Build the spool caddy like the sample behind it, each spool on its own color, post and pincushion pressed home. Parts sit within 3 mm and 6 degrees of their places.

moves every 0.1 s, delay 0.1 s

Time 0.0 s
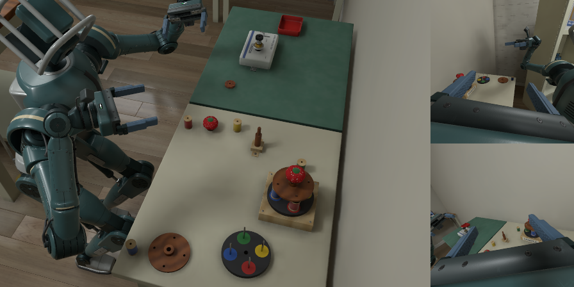C550 R460681435593508536536502407110e406740374 L476690523496507400403523506110e450753600

hold
R500498500 L500498500
R500493500e500493500 L500493500e500493500
R500486500e500486500 L500486500e500486500
R500480500e500480500 L499480500e500480500
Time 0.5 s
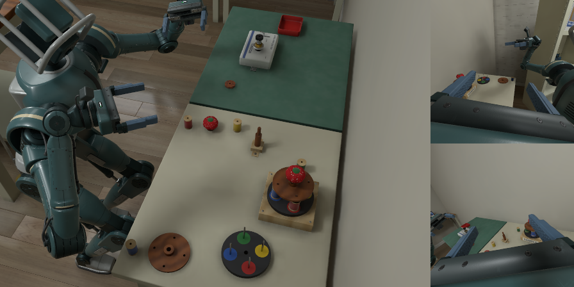C550 R460678435593508536536502407110e406736374 L476687523496507400403523506110e450750600

R500476500e502476500 L500475500e502476500
R500477500e502477500 L500477500e502478499
R500480500e501480500 L500480500e500481500
R500480500e500481500 L500481500e500481500
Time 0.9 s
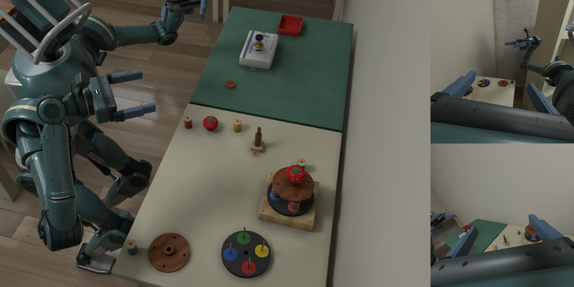C550 R460669435593508536536502407110e407729374 L476678523495507400403523506110e451742599

R500481500e499481500 L500481500e499481500
R500480500e499480500 L500480500e500480500
R500479500e500479500 L500479500e500480500
R500480500e500480500 L500480500e500480500
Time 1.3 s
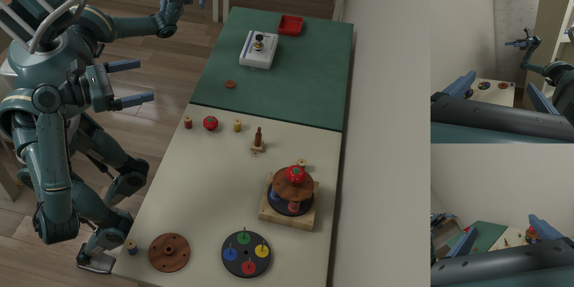C550 R460661435593508536536502407110e407720374 L476669523495507400403523506110e451734599

R500481500e500481500 L500481500e499481500
R500480500e500480500 L500480500e499480500
R500478500e500478500 L500478500e500478500
R500480500e499480500 L500480500e499479500
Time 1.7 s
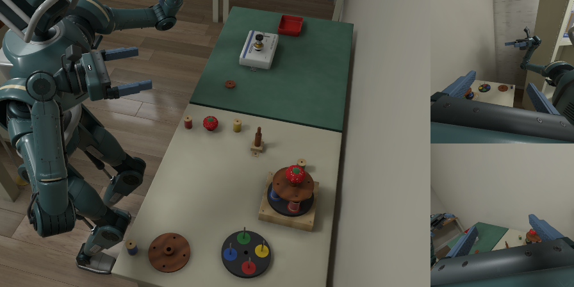C550 R460650435593508536536502407110e407709374 L476659523496507400403523506110e451722599

R500485500e497485500 L500485500e497484501
R500492500e498491500 L500492500e497491501
hold
hold
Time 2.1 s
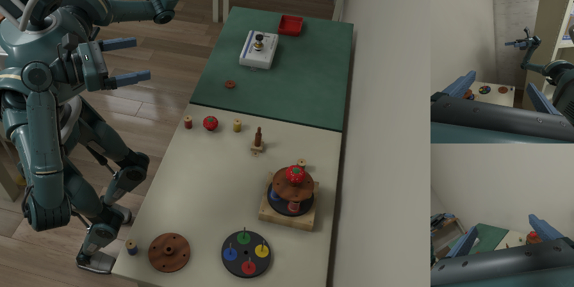C550 R460646435593508536536502407110e406705374 L476655523496507400403523506110e450718600

hold
hold
B501500499
B509499495
B524498486
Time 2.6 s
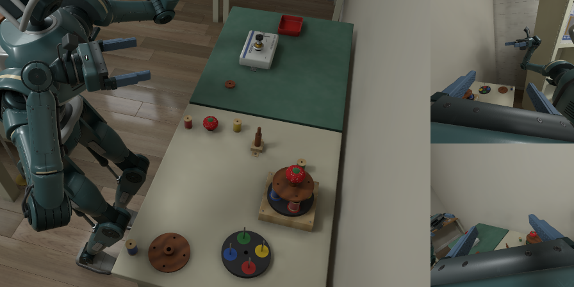C550 R460646435593508536536502407110e406705373 L476655523495507400403523506110e452718599

B539496477
B550495470
B553494469
B548495471
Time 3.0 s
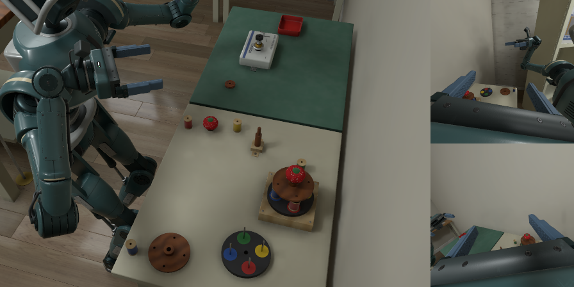C550 R470646426595508530530502405110e412705368 L491655513490507401403523512110e470718591

B537496478
B522498487
hold
hold
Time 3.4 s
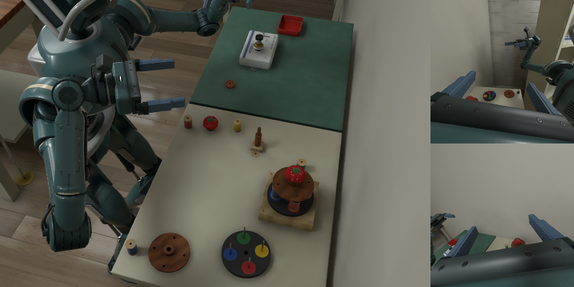C550 R482647414597508524523503403110e419705361 L509656500482507402404523519110e492718579

hold
hold
hold
hold
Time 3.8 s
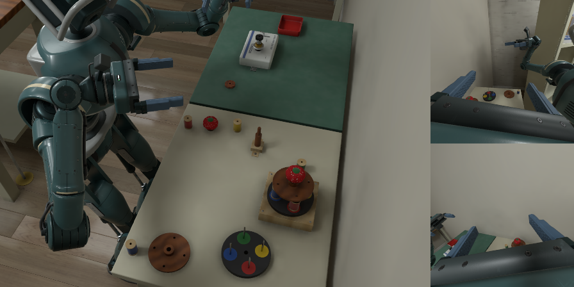C550 R481646415597508524524502403110e419705361 L508655500483507402405523518110e492718579

hold
R500500501
R501501504499498500500
R503503511498494500500
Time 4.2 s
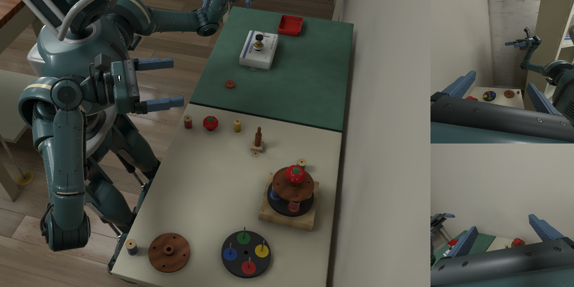C550 R481646415597508524523502403110e419705361 L508655500483507402405523518110e492718579

R505505519497490500500e504503502
R506507527495485500500e504503502
R506508534494481499500e507505503
R504508541495477498500e511507505
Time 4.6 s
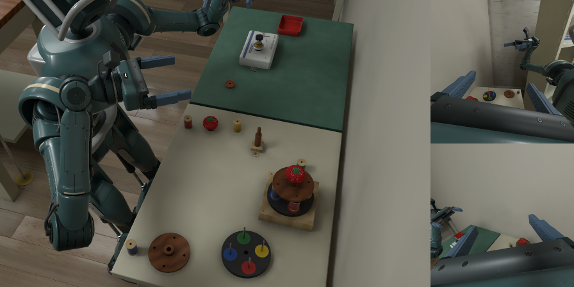C550 R483648422592509537537498407110e421706362 L508655500483507402405523518110e492718579

R502507546497474496500e512508506
R498506550499472494500e514510508
R495503550503470492500e513510509
R493498548507470491500e514511510
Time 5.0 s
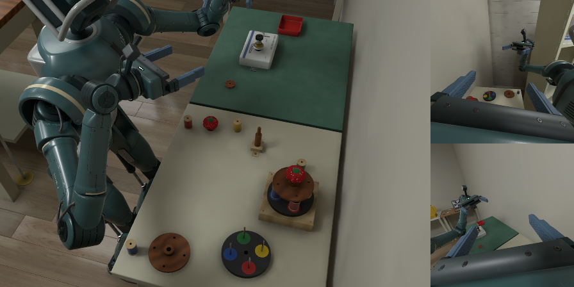C550 R483652445569506572572490432110e428710365 L508655500483507402405523518110e492718579

R493493543512472490500e516513512
R496489537517476490500e517514514
R502487530521481492500e517515515
R510487523524487494500e517515516
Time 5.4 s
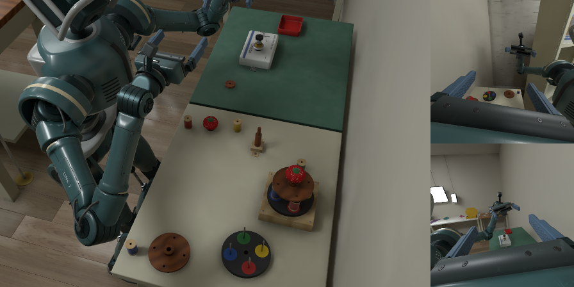C550 R481649461539485591591488459110e433714370 L508655500483507402405523518110e492718579

R522490516526494498500e516515517
R535497512526501502500e515515517
R546509510523508507500e515515519
R555525511518514513500e513516519
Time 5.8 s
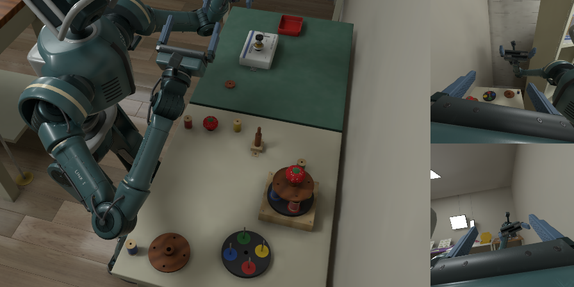C550 R490645469528451582594498467110e441720377 L508655500483507402405523518110e492718579

R559541513512518517500e512515520
R559558517504520521500e511514520
R554574522496520524500e510512520
R545587526488519525500e509511520
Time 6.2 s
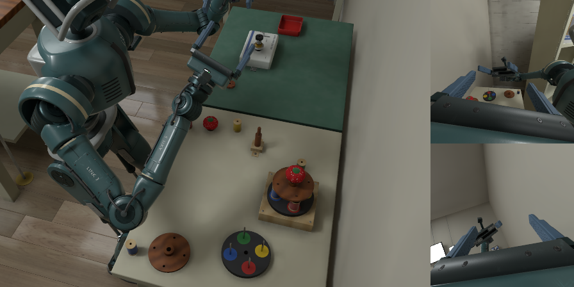C550 R517666476563451560577531444110e447728388 L508655500483507402405523518110e492718579

R532595528481516526500e509510519
R518600528477512526500e508509518
R504599526474507524500e506508517
R493594523472503522500e505507516
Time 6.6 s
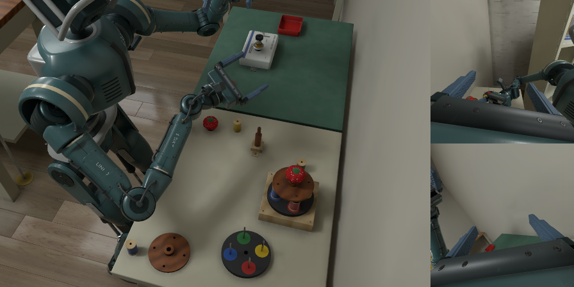C550 R529707488586495552550535421110e450733397 L508655500483507402405523518110e492718579

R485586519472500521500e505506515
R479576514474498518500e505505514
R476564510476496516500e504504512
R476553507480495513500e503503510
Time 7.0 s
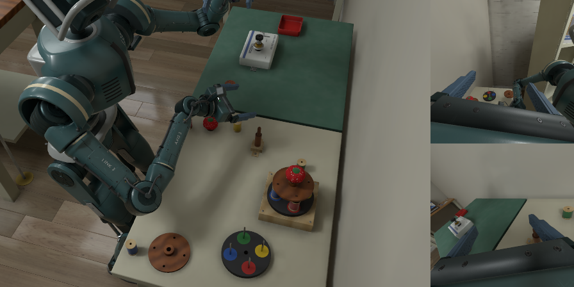C550 R523739495582535546543517411110e452736401 L508655500483507402405523518110e492718579

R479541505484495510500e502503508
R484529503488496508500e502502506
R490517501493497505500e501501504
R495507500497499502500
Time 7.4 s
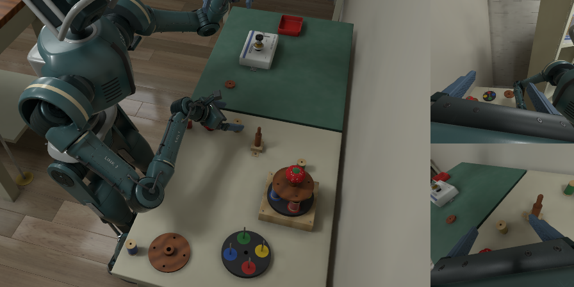C550 R514759498570559539548501412110e453737405 L508655500483507402405523518110e492718579

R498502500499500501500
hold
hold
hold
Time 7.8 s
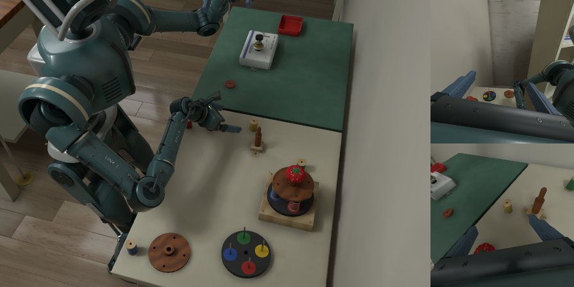C550 R513760498569561539549500413110e453737406 L508655500483507402405523518110e492718579

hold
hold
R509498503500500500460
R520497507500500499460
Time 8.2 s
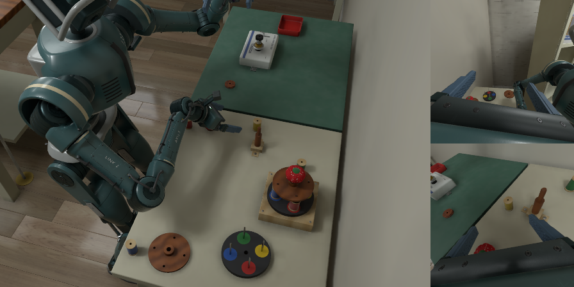C550 R513760498569561539549500413110e453737406 L508655500483507402405523518110e492718579

R532497512500500499460
R539499514501500499460
R542504513501500499462
R539512509501500499500
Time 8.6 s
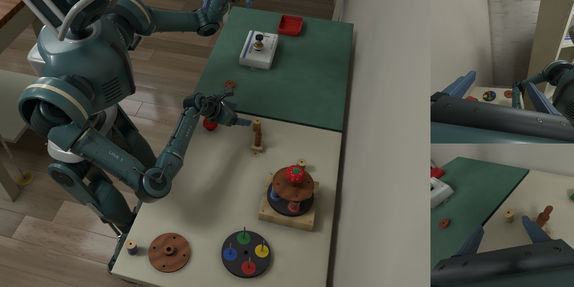C550 R525759502570560539549500413079e458734412 L508655500483507402405523518110e492718579

R525523502501500499500
R510530497501500498500
R505527498
R508517501
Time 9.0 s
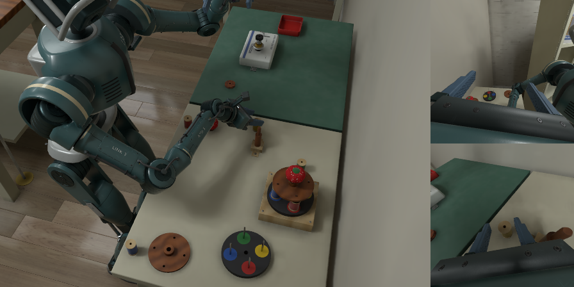C550 R537768504571558540549500413050e459735418 L508655500483507402405523518110e492718579

R506508503
hold
hold
hold
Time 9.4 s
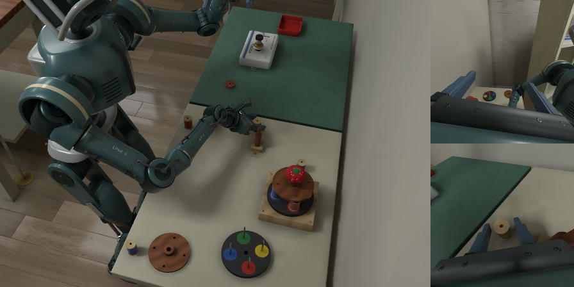C550 R539772505571558540549500413050e459736420 L508655500483507402405523518110e492718579

R500500500500500500460
R500500500500500500460
R500500500500500500460
R500500500500500500465
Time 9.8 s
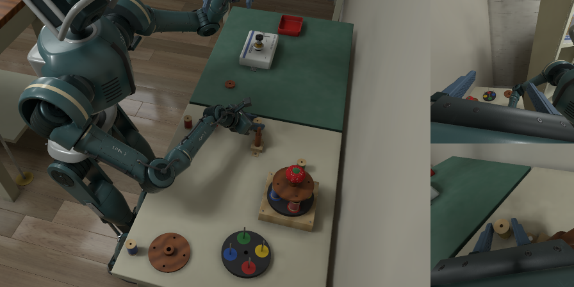C550 R539772505571558540549500413030e459736420 L508655500483507402405523518110e492718579

hold
hold
R500498500
R500489500
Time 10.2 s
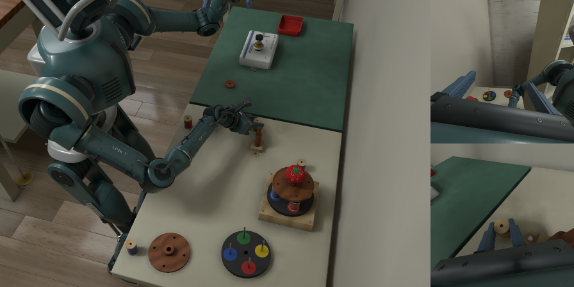C550 R539772505571558540549500413028e459736420 L508655500483507402405523518110e492718579

R500478500e504493497
R500467498e506489494
R500461494
R500459487500501500500
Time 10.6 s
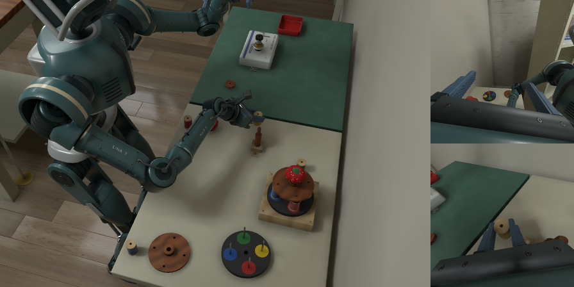C550 R539761504571558540549500413028e460733418 L508655500483507402405523518110e492718579

R500461479500504500500
R500466468500510500500
R501471457500515500500
R501478450500516500500
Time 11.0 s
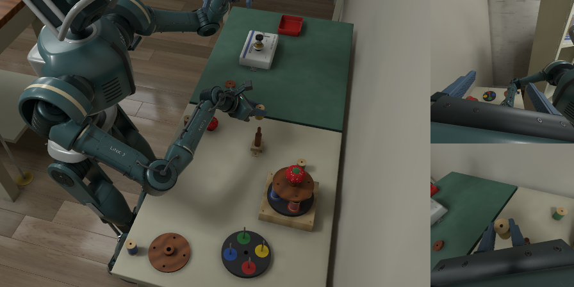C550 R539744490576558530537500407028e462725408 L508655500483507402405523518110e492718579

R500483447500516500500e490498476
R500486446500516500500
R499488446500516500500
R499490445500516500500
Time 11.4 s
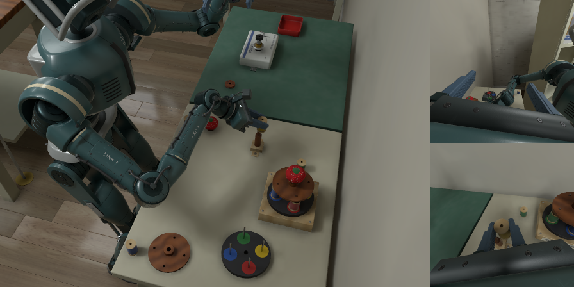C550 R538738470580558514517500401028e458724400 L508655500483507402405523518110e492718579

R499491445500516500500
R499494445500516500500
R499497445499516500500
R499500444499516500500
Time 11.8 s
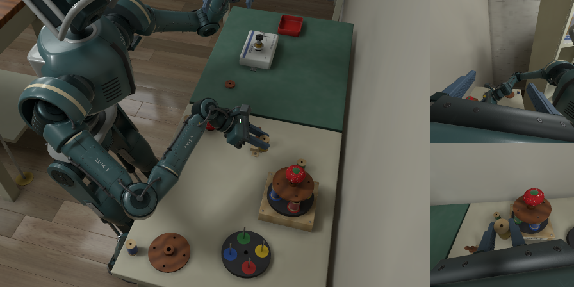C550 R538735443581558492490500400028e451722388 L508655500483507402405523518110e492718579

R498502444500516500500
R497505444500516500500
R497507445500516500500
R498509445500516500500
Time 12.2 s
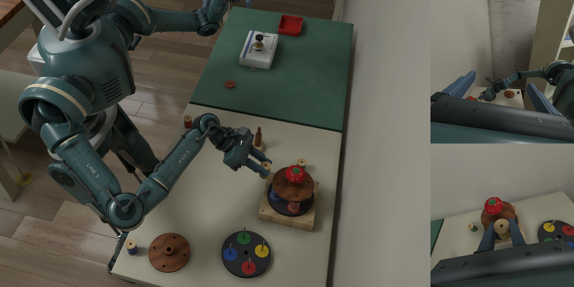C550 R537736422578558475470500405028e446722382 L508655500483507402405523518110e492718579

R497511445500516500500
R497512446500515500500
R497512447500515500500
R497513448500515500500
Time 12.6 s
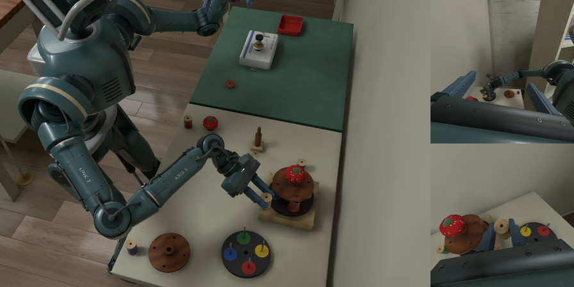C550 R535741398570558458449500414028e439722376 L508655500483507402405523518110e492718579

R496514453499514500500
R497516469499509500500
R499516486500504499500
R500511497
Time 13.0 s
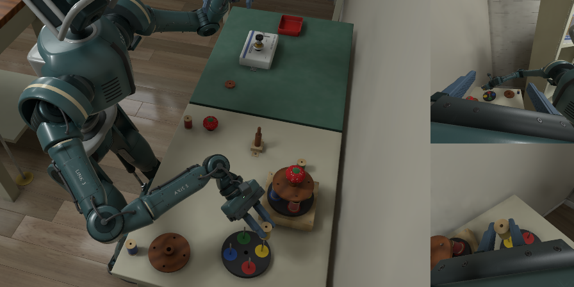C550 R534748381562557447435500424028e435722374 L508655500483507402405523518110e492718579

hold
R500500500
hold
R500501500
R500504502
R500509502
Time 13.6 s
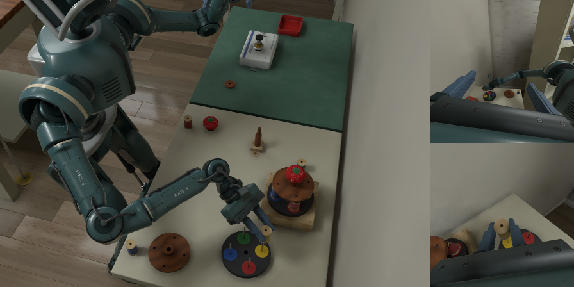C550 R534749381562557447435500424028e434723374 L508655500483507402405523518110e492718579

R500511502
R500512501
R500516500
R500521500
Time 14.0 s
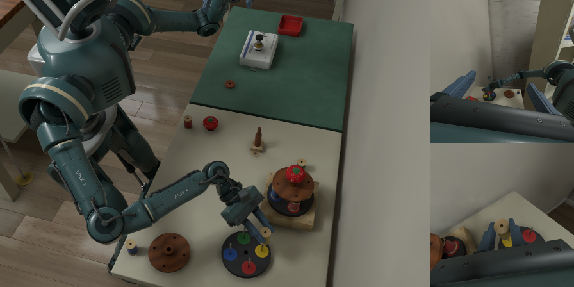C550 R534755382562557447435500424028e434726375 L508655500483507402405523518110e492718579

R500528500
R500531500
R500525500
R499516501
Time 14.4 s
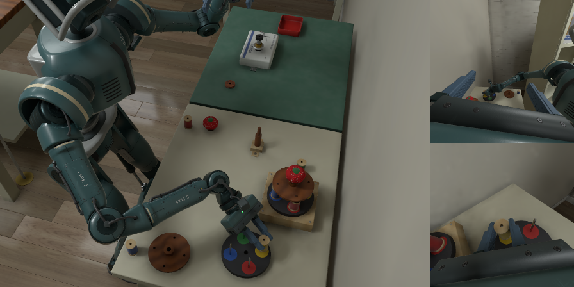C550 R534765382562557446435500424028e433729377 L508655500483507402405523518110e492718579

R499507500
R500502500500500501500
hold
hold
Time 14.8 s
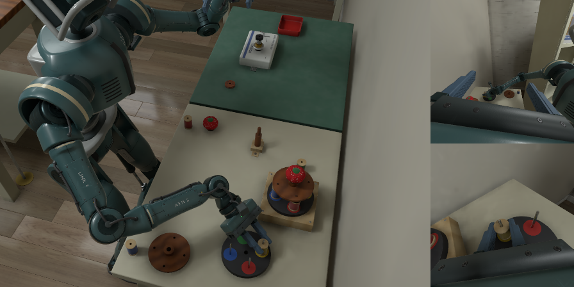C550 R534769382562557447435500424028e433730378 L508655500483507402405523518110e492718579

R500501500500500500514
hold
hold
hold
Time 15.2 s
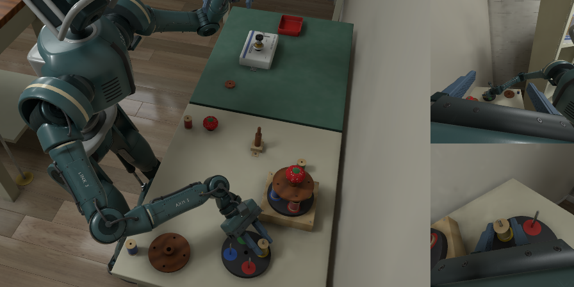C550 R534769382562557446435500424040e433731378 L508655500483507402405523518110e492718579

hold
hold
R500489500
R500478501500500500508
R498470506
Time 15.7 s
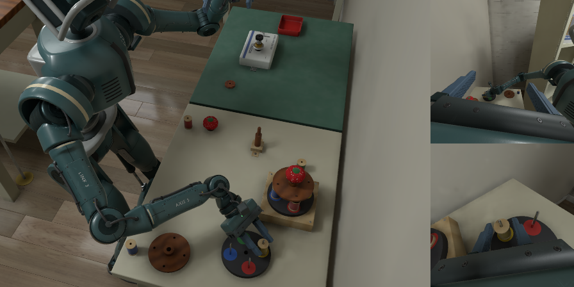C550 R534766382562557447435500424044e433729377 L508655500483507402405523518110e492718579

R497469513500498500500
R496476522500491500500
R495484531500485500500
R492492538500482501500
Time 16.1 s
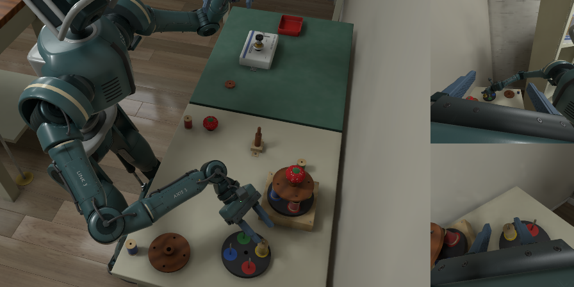C550 R532755389566557452442500419050e432726374 L508655500483507402405523518110e492718579

R491497543500481501500
R491499545500481501500
R491499546500481501500
R489499546500481500500
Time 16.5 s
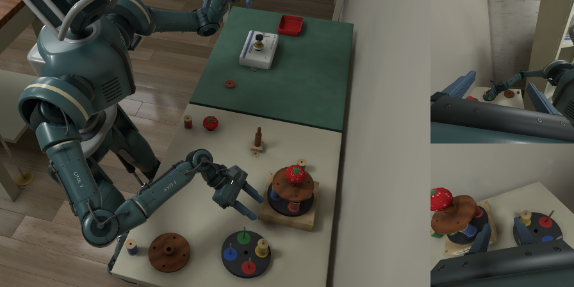C550 R529753405575558470463499407050e431726373 L508655500483507402405523518110e492718579

R488499546500482500500
R486500545500482501500
R485501546500481501500
R482502546500481501500
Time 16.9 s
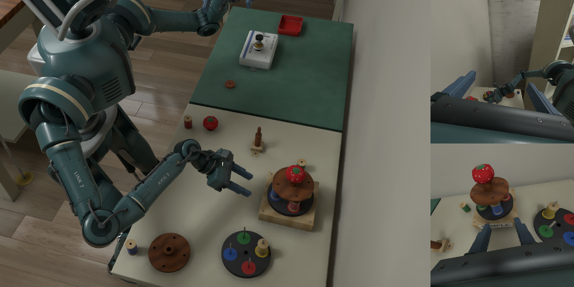C550 R523753428581559494493499400050e431726374 L508655500483507402405523518110e492718579

R480503546500481501500
R478503545500481500500
R476505544500481501500e500507504
R474506544500482501500e502507505
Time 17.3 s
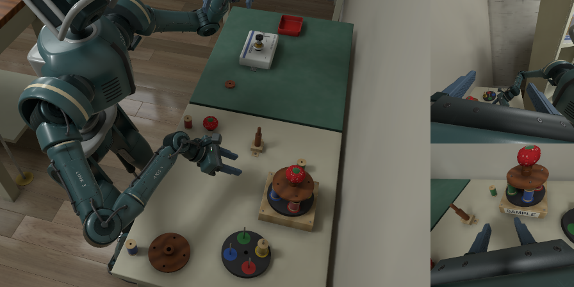C550 R515754445579559514518499402050e431727374 L508655500483507402405523518110e492718579

R473506544500482501500e504505506
R471506544500481501500
R469508544500481501500
R467509544501481500500
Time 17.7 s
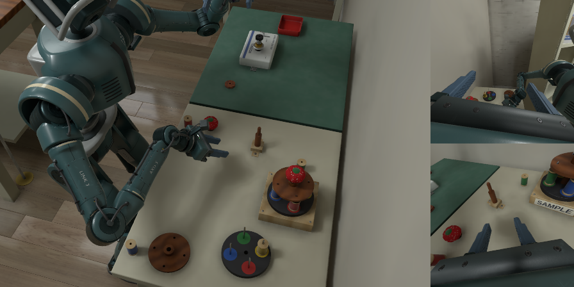C550 R502757467570560538548499412050e433730378 L508655500483507402405523518110e492718579

R466510543500481501500
R464510543500481501500
R464509543500482501500
R464509542500482501500
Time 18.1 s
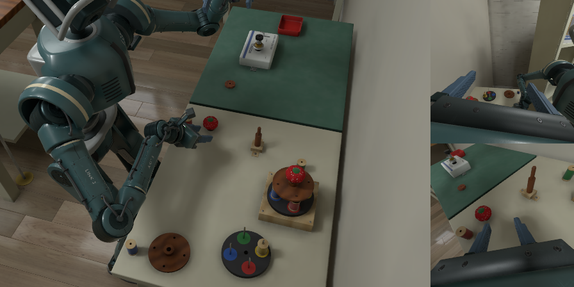C550 R489760483559561554568500426050e436733382 L508655500483507402405523518110e492718579

R466509540500482501500
R474507531500486500500e509508515
R482505521500491500500
R490503510500495501500
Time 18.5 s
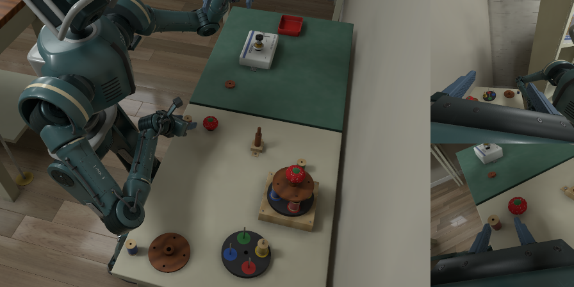C550 R474764501543561567584500446050e442737390 L508655500483507402405523518110e492718579

hold
hold
hold
R504508507
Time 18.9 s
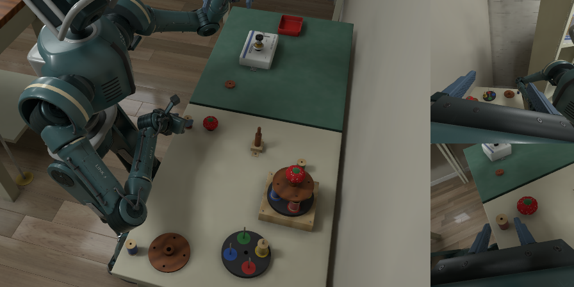C550 R472764502540561568586501449050e442737390 L508655500483507402405523518110e492718579

R508516514
R508518516
R507516513
R504510508
